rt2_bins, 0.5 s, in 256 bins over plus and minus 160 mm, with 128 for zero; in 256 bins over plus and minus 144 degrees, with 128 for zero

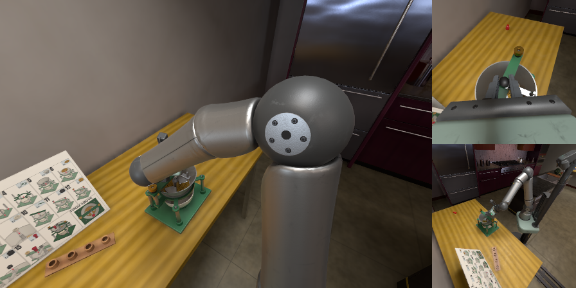R 516 154 227, 71 -23 -67, -31 -95 0, 21. Base. Camera 16 127 703, 75 -21 -62, -26 -96 0

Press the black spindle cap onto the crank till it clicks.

0 131 127 112 128 128 128 255 128 128 128
